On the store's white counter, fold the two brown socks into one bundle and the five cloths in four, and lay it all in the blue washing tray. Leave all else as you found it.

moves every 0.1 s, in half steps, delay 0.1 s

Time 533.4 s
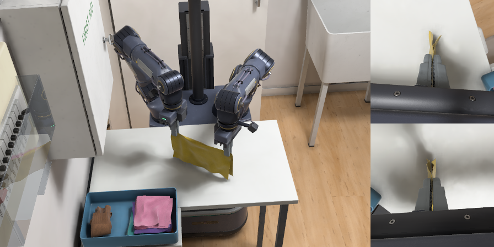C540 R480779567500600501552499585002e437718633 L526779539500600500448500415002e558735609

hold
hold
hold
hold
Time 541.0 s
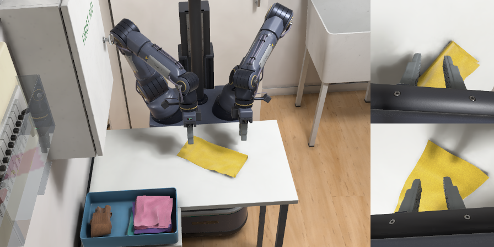C540 R493797575502596472492528596034e436716640 L543797579497596471509472404034e583716659

R511500468510470500500 L476500509510470506500
R511500470510470502500 L474500509510470506500
R513500470510470502500 L472500509510472506500
R515500472508470500500 L470500507508472506500
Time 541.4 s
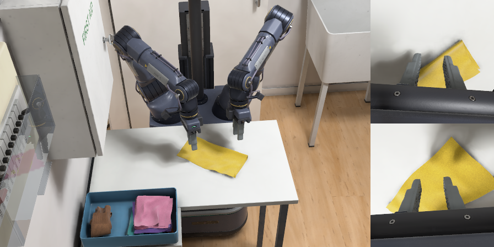C540 R496798568506598481470520593034e438719631 L538798580498598478531480407034e582717654

R515500476508470500500 L470500507508472504500
R515500480508470500506 L470502507508472504507
R515502482508472500500 L470502505506472504500
R512502486508472502500 L472502503504472504500
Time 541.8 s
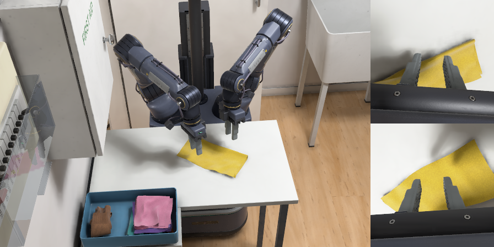C540 R499798562509599489450514585034e440723623 L531798581498599484551487415034e580717649

R514504490506472502500 L472504499502472506500
R514506492506472502500 L474508497502472508500
R516510495506470504500 L474510493502470508500
R516514495506470504500 L472512491502470508500
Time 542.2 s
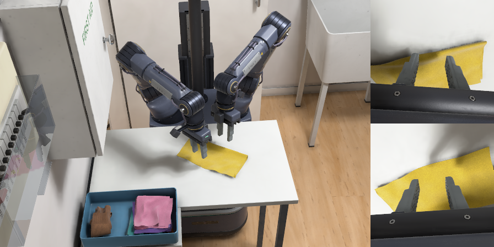C540 R502799560509600497433508573040e442727616 L526799581498599485568491427041e578718645

R516516497508470504500 L472514489502472510500
R514514498508474504504 L476514491502476510503
R514512498506478504500 L480512491502478508500
R512510498504482502500 L482510493500482506500
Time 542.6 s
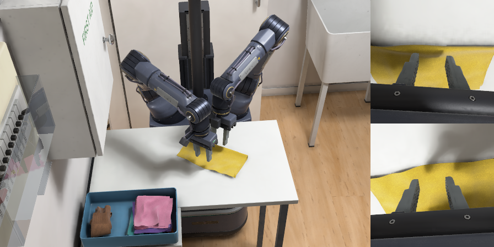C540 R505802558505600504418502557040e447731610 L520803579494599486582497443041e575718640

R506504500502488502500 L488506498500490504500
hold
L500498502
hold
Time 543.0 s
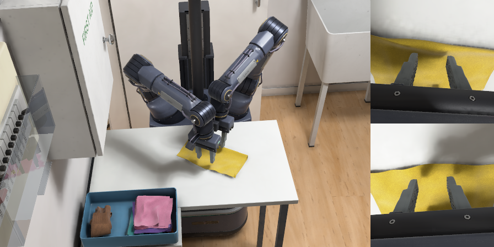C540 R507804558503600506413499549044e449733607 L518804578492599486587500450044e574719638

hold
hold
R498516502 L500516500
R498532502 L502532500
R500532500 L502530500
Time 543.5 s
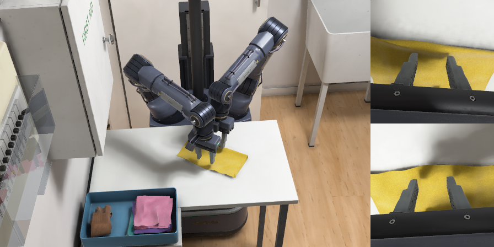C540 R507806558503600506413500550044e449733607 L518807577492599486587500450044e574719637

R500520500 L500518502
R500512502 L500510502
R500508504 L500508502
L500504502
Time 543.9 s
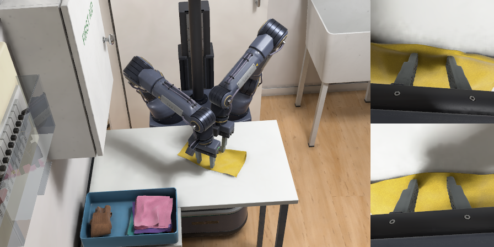C540 R507810558503600506413500550044e449735606 L518811577492599486587500450044e573720635

R500500502
hold
hold
R500498502500500500494 L500502502500500500494
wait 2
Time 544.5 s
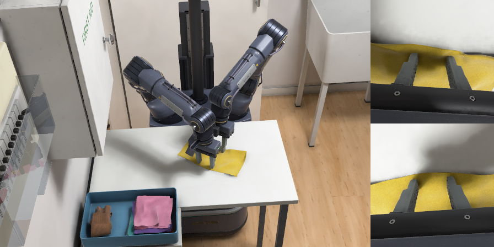C540 R507811558503600506413500550044e449735606 L518811577492599486587500450042e573720635

hold
hold
hold
R500500500500500500496 L500502502500500500497
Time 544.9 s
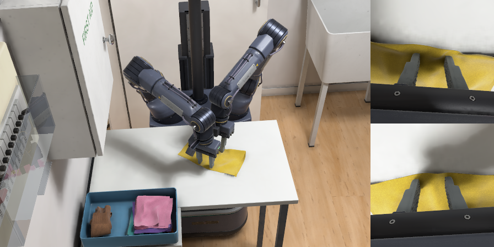C540 R507811558503600506413500550038e449735606 L518811577492599486587500450038e573720635

hold
hold
hold
R498500502498500500496 L500502502500500500495
hold
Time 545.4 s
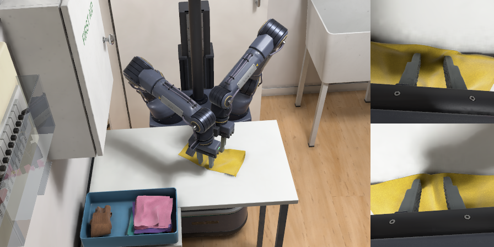C540 R507811558503600506413500550034e449735606 L518811577492599486587500450035e573720635

hold
R500498502
R500498502500500500496 L500502504500500500495
hold
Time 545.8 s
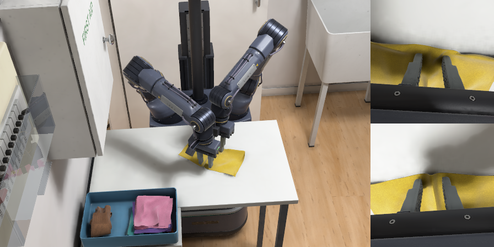C540 R507811558503600506413500550030e449734606 L518811577492599486587500450030e573720635

R500500502
hold
R500500502500500500495 L500502502500500498496
hold
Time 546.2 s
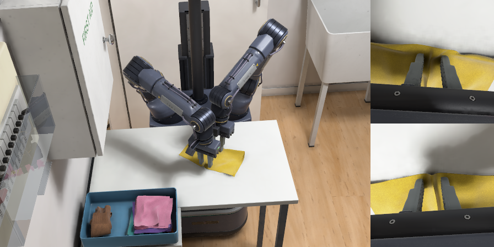C540 R507811558503600506413500550021e449734606 L518811577492599486587500450022e573720635

hold
hold
R500500502500500500496 L500502502500500500495
hold
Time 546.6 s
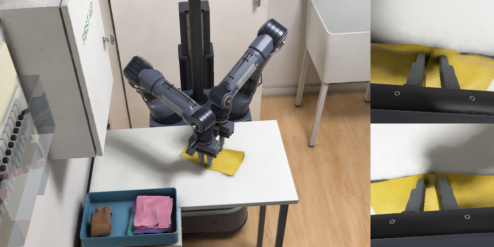C540 R507811558503600506413500550017e449734606 L518811577493599486587499450017e573720635

hold
hold
R500500502500500500496 L500502502500500500496
hold
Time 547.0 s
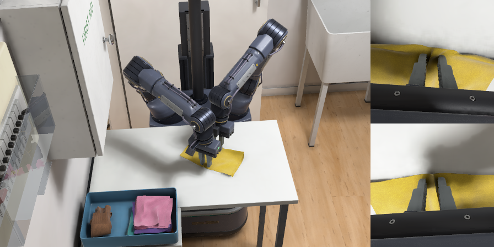C540 R507811558503600506413500550013e449734606 L518811577492599486587499450014e573720635

hold
hold
R498500502500500500496 L500502502500500500496
hold
hold
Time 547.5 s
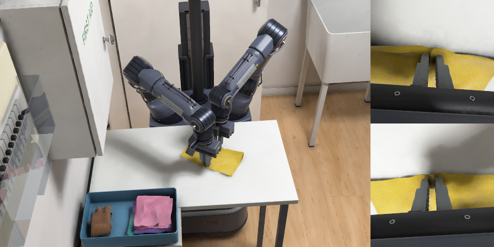C540 R507811558503600506413500550009e449734606 L518811577492599486587500450010e573720635

hold
R500500502500500500497 L500502502500500500497
hold
R498502500500500500504 L500502504500500500503
hold
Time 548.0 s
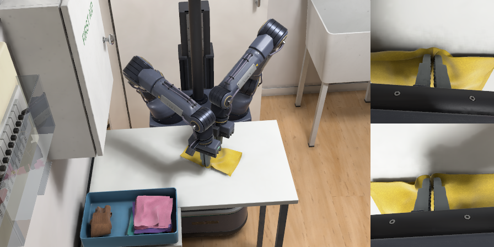C540 R507811558504600506413500550004e449734606 L518811577492599486587500450005e573720635

R498500500500500500495 L500502504500500500495
hold
R500500502
R500500502
